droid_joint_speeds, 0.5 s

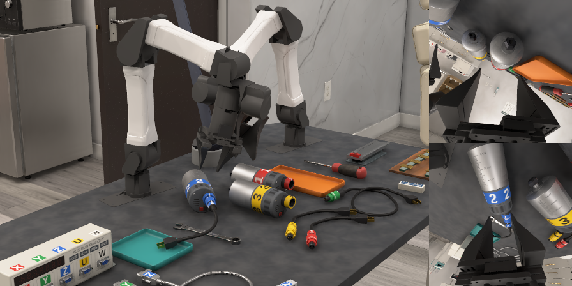R joints 19 -1 108 80 104 54, 261 -236 109, -4 -27 -96, 55 80 -24, 40. L joints 85 11 112 38 145 93, 205 -66 86, 83 -12 -55, -11 93 -36, 75. Camera 1443 -1304 661, -70 65 -30, 68 74 -1

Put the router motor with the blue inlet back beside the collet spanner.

[-0.19, -0.50, 0.50, -0.26, -0.43, -0.26, 0.47, 0.00, 0.00, 0.00, -0.01, 0.00, 0.00, 0.00]
